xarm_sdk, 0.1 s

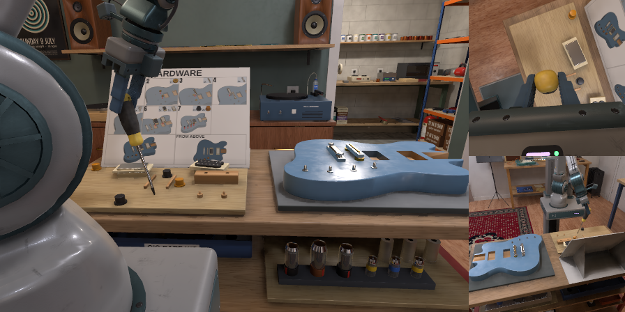R 440 101 1064, 11 42 -90, 97 -25 0, 33. Camera -96 -152 1134, 95 7 -31, 7 -100 -2
arm.set_servo_cartesian([439.5, 101.2, 1063.8, 180.0, -25.8, 75.5])
arm.set_gripper_position(255)

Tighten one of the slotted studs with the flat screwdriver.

arm.set_servo_cartesian([436.8, 91.7, 1061.4, 180.2, -28.0, 75.9])
arm.set_gripper_position(237)
